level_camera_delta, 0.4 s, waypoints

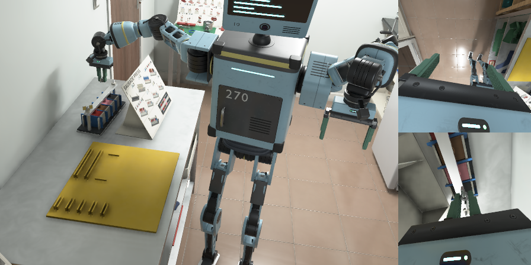R -432 936 1927, 1 100 1, -97 1 24, 17. L 463 623 988, 0 100 0, -94 0 33, 110. Base. Camera 1130, 4 54 84, 100 -7 0

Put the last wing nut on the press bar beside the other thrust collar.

R532508588501500500483 L500501499500500500500 B500500500
